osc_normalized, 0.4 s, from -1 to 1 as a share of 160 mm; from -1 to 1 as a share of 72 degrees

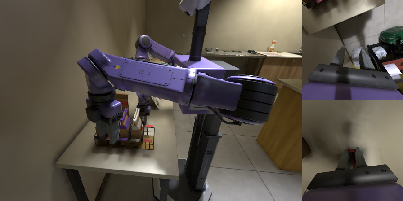R 333 -48 835, 0 0 -100, -98 18 0, 21. L 440 421 1137, 1 0 -100, -78 62 0, 44. Base. Camera 330 764 1440, -5 -88 -47, -100 5 2

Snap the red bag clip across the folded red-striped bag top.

[0.014, -0.154, 0.339, 0.006, 0.000, 0.139, 0.61, 0.000, 0.000, 0.000, 0.000, 0.000, 0.000, 0.06, 0.000, 0.000, 0.000]
